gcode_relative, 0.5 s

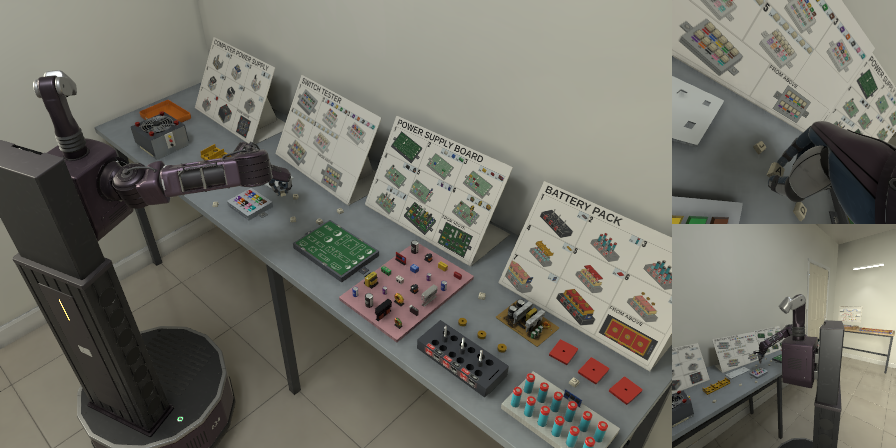R 482 -327 59, 2 -1 -100, 72 -69 2, 5, tips 13 26 104, 13 52 105, 5 36 60, -8 34 54, -18 33 48. Base. Camera -810 -1262 1210, 67 39 -64, 46 -89 -6

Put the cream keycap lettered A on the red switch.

G91 G1 X-3.9 Y109.3 Z1.8 A-0.1 B0.0 C20.2 S1.8
